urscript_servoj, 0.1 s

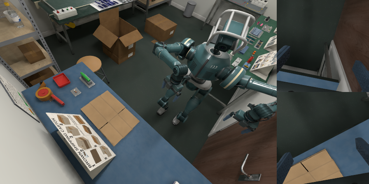R joints 108 15 -82 72 -78 105 -103, 506 -48 322, 4 3 -100, 29 96 4, 110. L joints -9 113 21 112 116 -91 29, 360 382 276, 0 0 -100, 0 100 0, 110. Torso joints 369. Base. Camera 1052 75 1019, -48 -31 -82, -67 73 11
servoj([1.8766, 0.2672, -1.4303, 1.2623, -1.3652, 1.8239, -1.7995]) # right
rq_move(0) # right
servoj([-0.1556, 1.9765, 0.3707, 1.9610, 2.0159, -1.5928, 0.5041]) # left
rq_move(0) # left
set_torso([0.369])
set_base([0.000, 0.000, 0.0000])

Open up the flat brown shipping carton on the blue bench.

servoj([1.8693, 0.2970, -1.4928, 1.2695, -1.3636, 1.7279, -1.5833]) # right
servoj([-0.1555, 1.9792, 0.3728, 1.9590, 2.0187, -1.5945, 0.5036]) # left
